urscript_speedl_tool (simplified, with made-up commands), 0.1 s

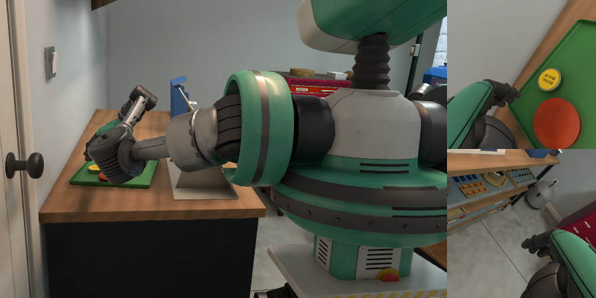R 467 308 1084, 5 100 3, -51 0 86, 96, tips 15 -12 123, 21 105 125, 4 106 126, -13 107 122, -28 103 103. L -312 384 1101, 0 100 -7, 98 -1 -21, 96, tips 15 14 122, 21 -108 123, 4 -108 124, -13 -109 121, -28 -106 101. Base. Camera 1303, 2 28 96, 100 -8 0

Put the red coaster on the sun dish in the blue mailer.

right: speedl(in_tool([0.000, 0.000, 0.000, 0.00, 0.00, 0.00]), a=5)
right: rq_move(1)
right: set_thumb([0.000, 0.000, 0.000])
right: set_index([0.000, 0.000, 0.000])
right: set_middle([0.000, 0.000, 0.000])
right: set_ring([0.000, 0.000, 0.000])
right: set_little([0.000, 0.000, 0.000])
left: speedl(in_tool([0.100, -0.052, -0.001, -0.05, 0.03, -0.78]), a=5)
left: rq_move(0)
left: set_thumb([0.000, 0.000, 0.000])
left: set_index([0.000, 0.000, 0.000])
left: set_middle([0.000, 0.000, 0.000])
left: set_ring([0.000, 0.000, 0.000])
left: set_little([0.000, 0.000, 0.000])
set_base([0.000, 0.000, 0.00])
